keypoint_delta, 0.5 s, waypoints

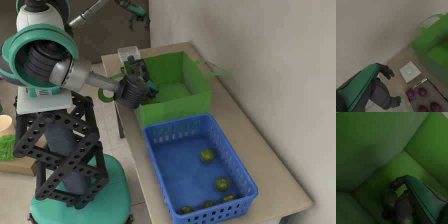R -124 959 1208, -33 94 -5, 81 31 50, 65, tips 15 6 124, 23 86 126, 6 86 126, -10 40 63, -21 39 58. L -153 722 1476, -1 100 -1, -96 -1 -29, 57, tips 15 -11 124, 24 -82 126, 6 -83 125, -10 -41 66, -21 -40 59. Base. Camera 990, 0 66 75, 100 0 0

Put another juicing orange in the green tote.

R556360405524513488524499510t500499500i500502500m500503500r500500503l500500501 L500500500496499499505500501t500500500m500500500r500500500l500500500 B500500500
